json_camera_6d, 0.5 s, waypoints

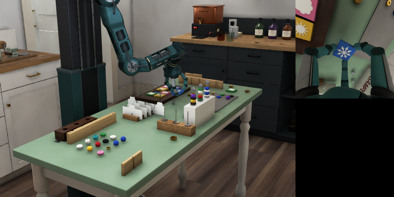R 160 -42 2016, 27 89 38, 74 6 -67, 54, tips 0 -33 152, 31 18 152, -31 18 152. Base. Camera 644, -2 -95 -30
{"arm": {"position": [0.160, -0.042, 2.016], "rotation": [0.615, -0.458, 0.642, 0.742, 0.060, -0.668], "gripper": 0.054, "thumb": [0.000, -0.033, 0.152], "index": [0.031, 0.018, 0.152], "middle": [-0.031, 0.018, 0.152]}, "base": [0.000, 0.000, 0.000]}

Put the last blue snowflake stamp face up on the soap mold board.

{"arm": {"position": [0.186, -0.077, 2.090], "rotation": [0.004, -0.565, 0.825, 0.895, -0.366, -0.255], "gripper": 0.039, "thumb": [0.000, -0.028, 0.150], "index": [0.021, 0.013, 0.149], "middle": [-0.021, 0.013, 0.149]}, "base": [0.000, 0.000, 0.000]}
